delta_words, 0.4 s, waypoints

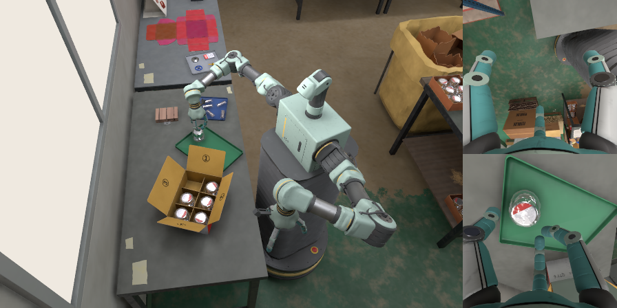R -184 1409 1304, 9 99 -11, 61 -14 -78, 50, tips 0 -76 146, 10 6 146, -10 6 146. L 166 1104 536, 0 100 0, -45 0 89, 142, tips 0 82 147, 71 -41 147, -71 -41 147. Base. Camera 2345, 0 78 62, 100 1 0

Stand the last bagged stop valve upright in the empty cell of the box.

R right 3 down 49 near 2t500499500i500500500m500500500 L right 0 tipaway 0 B500500500
